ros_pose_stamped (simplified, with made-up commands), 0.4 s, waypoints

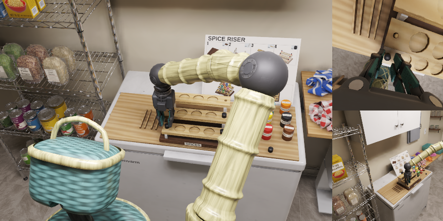R 681 -87 113, 0 0 -100, -11 -99 0, 26. Camera -277 -271 1077, 72 14 -68, 11 -99 -8
pose: {position: {x: 0.6809, y: -0.0866, z: 0.1130}, orientation: {x: -0.999, y: 0.054, z: 0.002, w: 0.001}}
gripper: {position: 0.0263}

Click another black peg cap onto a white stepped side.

pose: {position: {x: 0.6730, y: -0.1394, z: 0.1480}, orientation: {x: -0.999, y: 0.053, z: 0.003, w: 0.000}}
gripper: {position: 0.0323}
